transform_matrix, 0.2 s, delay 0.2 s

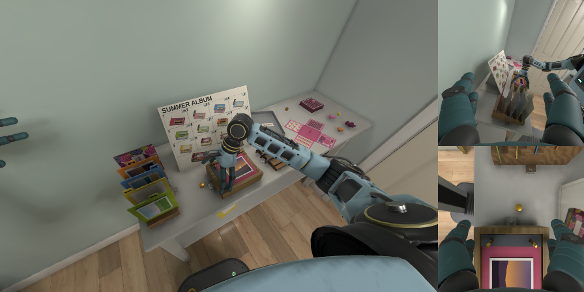R 422 -122 73, -6 38 -92, 99 16 0, 112, tips 19 -71 128, 19 71 128, -19 71 128, -19 -72 128. L 473 303 363, 22 -97 -15, -93 -25 26, 112, tips 19 66 131, 19 -66 131, -19 -66 131, -19 66 131. Base. Head -20 49. Camera 127 -26 591, 62 -23 -75, -34 -94 0
right matrix: -0.144 0.988 -0.062 0.422 0.912 0.157 0.378 -0.122 0.383 -0.002 -0.924 0.073; gripper: 0.112; thumb: 0.019 -0.071 0.128; index: 0.019 0.071 0.128; middle: -0.019 0.071 0.128; ring: -0.019 -0.072 0.128
left matrix: 0.286 -0.934 0.215 0.473 -0.081 -0.247 -0.966 0.303 0.955 0.259 -0.146 0.363; gripper: 0.112; thumb: 0.019 0.066 0.131; index: 0.019 -0.066 0.131; middle: -0.019 -0.066 0.131; ring: -0.019 0.066 0.131
base: 0.000 0.000 0.000
head: -0.350 0.850

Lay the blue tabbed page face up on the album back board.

right matrix: -0.144 0.988 -0.062 0.422 0.912 0.157 0.378 -0.123 0.383 -0.002 -0.924 0.094; thumb: 0.019 -0.065 0.131; index: 0.019 0.066 0.131; middle: -0.019 0.065 0.131; ring: -0.019 -0.064 0.131
left matrix: 0.285 -0.934 0.215 0.474 -0.081 -0.248 -0.965 0.303 0.955 0.258 -0.147 0.363
